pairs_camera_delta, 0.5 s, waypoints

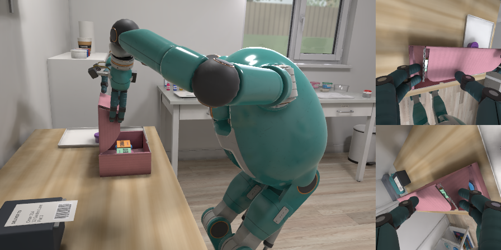R -265 -100 1055, -7 92 -38, 17 39 91, 71, tips 0 -44 145, 12 43 147, -12 45 146. L -209 -46 910, -24 76 60, -18 -64 75, 60, tips 0 38 145, 12 -39 146, -12 -39 147. Base. Camera 402, 4 -96 -27

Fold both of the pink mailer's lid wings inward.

R: position x=-15 y=+8 z=+1 rotation rx=+10.8 ry=+17.3 rz=-2.1 grip=-2 thumb thumb_x=+0 thumb_y=-1 thumb_z=+0 index index_x=+0 index_y=+0 index_z=+0 middle middle_x=+0 middle_y=-6 middle_z=+0 | L: position x=-1 y=+1 z=+1 rotation rx=+0.5 ry=+0.0 rz=+0.0 grip=-2 thumb thumb_x=+0 thumb_y=-1 thumb_z=+0 index index_x=+0 index_y=+2 index_z=+0 middle middle_x=+0 middle_y=+2 middle_z=+0 | base forward=+0 left=+0 turn_left=+0.0
